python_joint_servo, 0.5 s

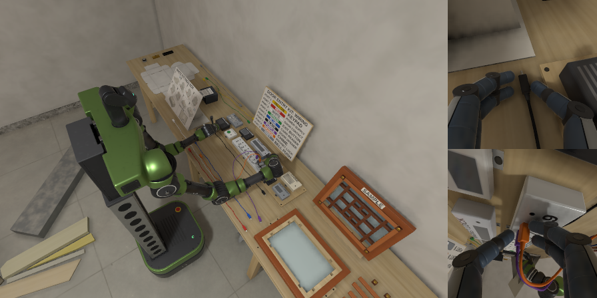R joints 10 34 67 56 -70 159, 712 -152 67, -6 65 -76, -93 -30 -19, 20, tips 0 -19 146, 12 17 146, -12 19 147. L joints -6 7 98 -35 -60 154, 601 329 20, 13 77 -63, 96 -26 -11, 21, tips 0 20 145, 12 -19 147, -12 -18 146. Torso joints 560. Base. Camera 16 -801 1360, 33 52 -79, 85 -53 0
right.servo_j([0.168, 0.596, 1.173, 0.972, -1.228, 2.779])
right.gripper.move(0.020)
right.move_thumb(0.000, -0.019, 0.146)
right.move_index(0.012, 0.017, 0.146)
right.move_middle(-0.012, 0.019, 0.147)
left.servo_j([-0.106, 0.123, 1.717, -0.611, -1.046, 2.688])
left.gripper.move(0.021)
left.move_thumb(0.000, 0.020, 0.145)
left.move_index(0.012, -0.019, 0.147)
left.move_middle(-0.012, -0.018, 0.146)
torso.move(0.560)
base.move(0.000, 0.000, 0.000)

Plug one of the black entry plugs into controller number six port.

right.servo_j([0.167, 0.597, 1.168, 0.972, -1.227, 2.778])
right.gripper.move(0.025)
right.move_thumb(0.000, -0.020, 0.146)
right.move_index(0.012, 0.024, 0.148)
right.move_middle(-0.012, 0.020, 0.147)
left.servo_j([-0.105, 0.121, 1.714, -0.609, -1.045, 2.693])
left.gripper.move(0.008)
left.move_thumb(0.000, 0.012, 0.145)
left.move_index(0.012, -0.011, 0.147)
left.move_middle(-0.012, -0.013, 0.147)
